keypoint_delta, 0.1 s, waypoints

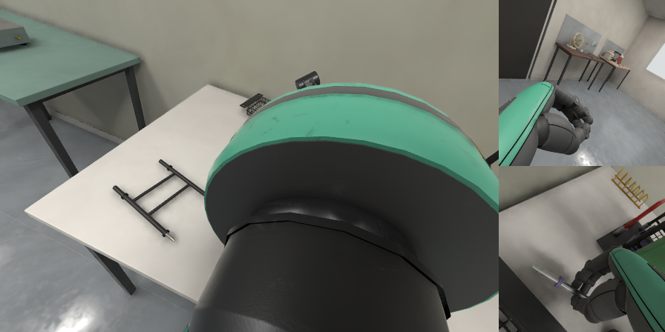R 342 450 665, 0 100 1, 97 0 -24, 5, tips 15 36 124, 23 57 125, 6 57 125, -10 40 60, -21 39 54. L -550 229 -288, -73 37 57, 66 19 72, 0, tips 16 -45 121, 24 -54 125, 6 -52 124, -9 -40 58, -21 -37 54. Base. Head -69 41. Camera 488, 12 70 71, 99 -17 0

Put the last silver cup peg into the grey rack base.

R500485500505501499495501502t501511496i500495498m500495498r500500500l500501499 L500500499t500497499i500501500m500502499r500500500l501499500 B501500500 E501500
